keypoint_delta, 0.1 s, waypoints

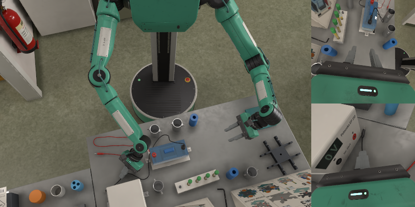R -195 1337 252, -51 64 -57, -75 0 66, 0. L 316 1174 405, -68 72 -17, -25 0 97, 40. Camera 1361, -2 90 44, 100 2 0

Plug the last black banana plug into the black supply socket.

R496499539501502499500502499 L500500500499500500499500500
